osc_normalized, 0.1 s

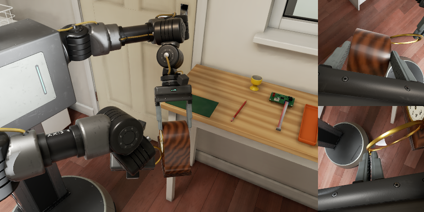R 456 119 885, -42 32 -85, 70 71 -8, 4. L 486 284 946, 43 -42 -80, -69 -72 1, 80. Camera 831 -210 1496, -50 60 -62, 77 64 0

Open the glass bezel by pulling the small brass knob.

[0.001, 0.003, -0.003, 0.001, 0.002, 0.004, 0.67, 0.000, 0.000, 0.000, 0.000, 0.000, 0.000, -0.27]
